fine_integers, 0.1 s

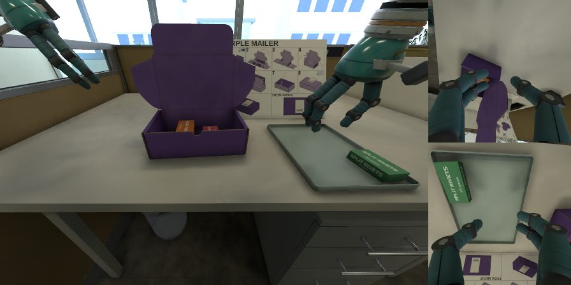R 474 -249 97, 16 2 -99, -11 99 1, 59, tips 0 -39 145, 12 37 147, -12 37 146. L 551 286 172, 16 -42 -90, 87 49 -7, 38, tips 0 28 145, 12 -27 147, -12 -27 146. Base. Head 0 32. Camera 190 0 222, 85 0 -53, 0 -100 0
47430,-24946,9706,-1674,29757,229,5915,0,-3883,14530,1152,3749,14652,-1151,3736,14623,55071,28635,17201,13718,23894,-4085,3792,0,2781,14525,1152,-2723,14650,-1152,-2720,14606,0,0,0,-13,5592

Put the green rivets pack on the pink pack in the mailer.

44713,-30141,8505,-1807,29837,248,5955,0,-3912,14533,1151,3782,14655,-1151,3769,14627,55061,28630,17192,13717,23901,-4078,3827,0,2791,14522,1151,-2727,14653,-1151,-2728,14600,1,-2,1,-19,5592
